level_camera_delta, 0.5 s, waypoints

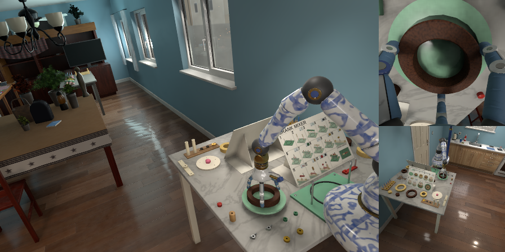R 217 814 927, -1 100 0, -97 -1 -24, 137, tips 0 -81 146, 65 36 148, -65 36 148. Base. Camera 876, -7 41 91, 99 16 0

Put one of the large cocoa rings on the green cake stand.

R501501500500500500503t500499500i501501500m499501500 B500500500
